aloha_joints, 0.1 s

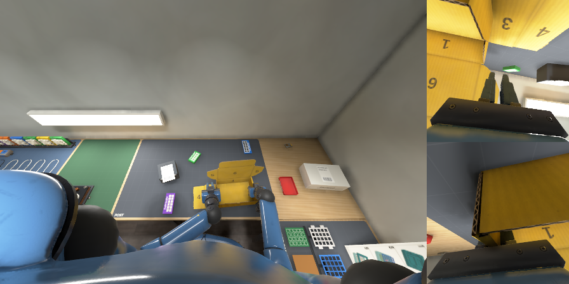R joints -2 -9 89 9 -50 -17, 479 -177 23, 50 13 -86, -26 97 0, 14. L joints -48 -17 103 -52 -65 77, 417 83 119, 78 21 -59, -26 97 -1, 16. Torso joints 805. Base. Camera 103 13 925, 62 10 -78, 16 -99 0
[-0.832, -0.301, 1.795, -0.911, -1.138, 1.344, 0.17, -0.033, -0.152, 1.548, 0.150, -0.871, -0.297, 0.15, 0.805, 0.000, 0.000, 0.000]

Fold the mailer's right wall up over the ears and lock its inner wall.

[-0.706, -0.347, 1.913, -0.691, -1.154, 1.119, 0.14, -0.028, -0.152, 1.532, 0.166, -0.844, -0.314, 0.15, 0.805, 0.000, 0.000, 0.000]
